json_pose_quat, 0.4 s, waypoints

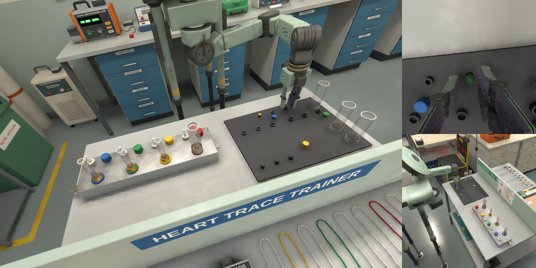R 534 275 43, 0 0 -100, 11 99 0, 24. Base. Camera 1040 -175 521, -69 11 -71, 26 96 -11
{"arm": {"position": [0.534, 0.275, 0.043], "rotation": [0.001, 0.054, 0.999, 0.000], "gripper": 0.024}, "base": [0.000, 0.000, 0.000]}

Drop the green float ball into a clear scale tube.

{"arm": {"position": [0.534, 0.275, 0.034], "rotation": [0.002, 0.053, 0.999, 0.000]}}
